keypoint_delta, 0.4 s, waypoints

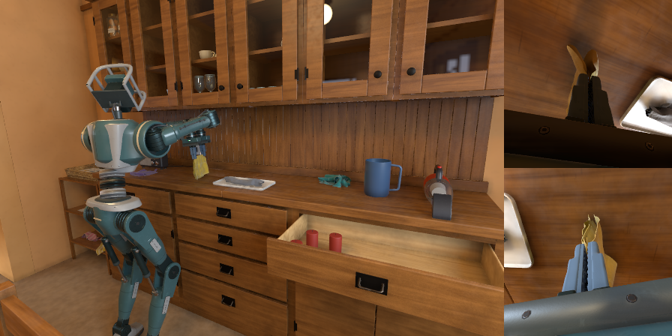R -372 264 1713, 10 99 -4, -94 11 32, 3. L -333 264 1829, 10 99 -3, 94 -10 -33, 3. Base. Camera 599, -1 20 98, 100 3 0

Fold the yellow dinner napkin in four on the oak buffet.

R500500500496501501504500498 L500500500504500499495501502
